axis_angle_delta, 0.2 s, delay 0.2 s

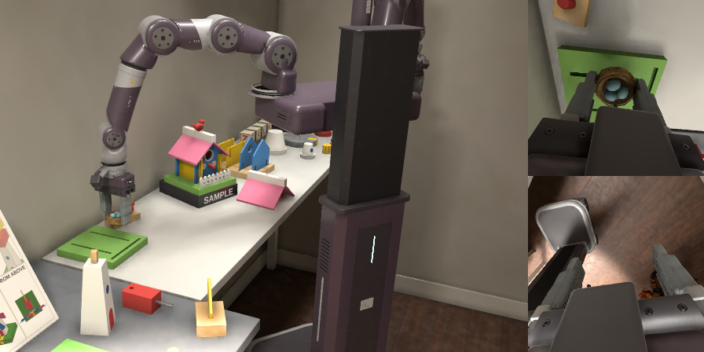R 191 -435 296, 1 -1 -100, 0 -100 1, 94. L 110 620 73, 0 -1 -100, -83 -56 1, 51. Base. Camera -1333 1049 734, 80 -49 -34, -51 -86 4

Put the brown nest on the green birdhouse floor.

right position: 0.0 0.0 0.0; rotation: 0.12 0.99 -0.09 0.1
left position: -1.6 4.9 -2.4; rotation: 0.17 0.02 0.99 3.4; gripper: 4.8
base: 0.0 0.0 0.0
